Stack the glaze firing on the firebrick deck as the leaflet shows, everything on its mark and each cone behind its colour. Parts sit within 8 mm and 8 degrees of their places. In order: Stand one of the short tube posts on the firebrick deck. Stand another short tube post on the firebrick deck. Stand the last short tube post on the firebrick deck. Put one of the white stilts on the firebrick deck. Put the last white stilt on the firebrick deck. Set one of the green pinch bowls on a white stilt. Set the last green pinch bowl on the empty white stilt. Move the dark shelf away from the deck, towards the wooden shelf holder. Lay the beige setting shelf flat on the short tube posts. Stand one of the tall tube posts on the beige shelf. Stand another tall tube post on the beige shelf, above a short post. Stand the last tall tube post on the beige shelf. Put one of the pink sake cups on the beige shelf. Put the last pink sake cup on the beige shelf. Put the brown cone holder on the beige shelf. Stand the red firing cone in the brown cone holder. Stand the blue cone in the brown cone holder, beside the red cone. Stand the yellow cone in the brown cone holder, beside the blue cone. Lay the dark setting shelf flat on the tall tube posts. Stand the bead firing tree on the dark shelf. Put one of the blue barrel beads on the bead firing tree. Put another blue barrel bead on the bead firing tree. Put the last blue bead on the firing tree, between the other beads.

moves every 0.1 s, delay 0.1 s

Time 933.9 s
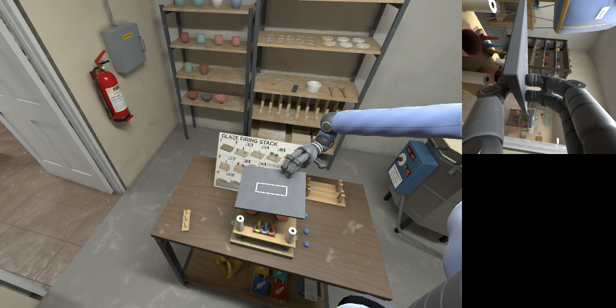C543 R549649380423507437496400494010t500454684i515486653m485487653e650564346

R495516481492504509500i500492495m500490495e506534488
R496516485494503508500i500488489m500487489e501530492
R497514489495502506500i500487487e497522498
R498511493
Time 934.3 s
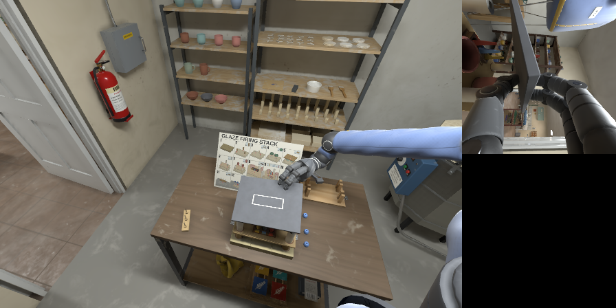C543 R548656374420494440506400502015t500451684i515488656m485489657e654576340

R498506496
R498501498497501502500
R499497498497501503500
R499496498497500503500
